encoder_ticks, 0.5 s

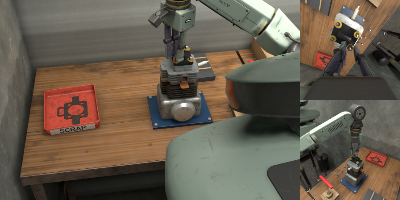R joints 49 113 -63 88 -65 115 -60, 693 -1 248, 0 0 -100, -94 -34 0, 20. Torso joints 605. Base. Camera -133 288 846, 73 -19 -66, -26 -97 -2
2608,3333,1326,3053,1303,3356,1371,20,605,0,0,2048

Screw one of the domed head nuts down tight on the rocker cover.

2607,3326,1332,3057,1300,3361,651,21,606,0,0,2048
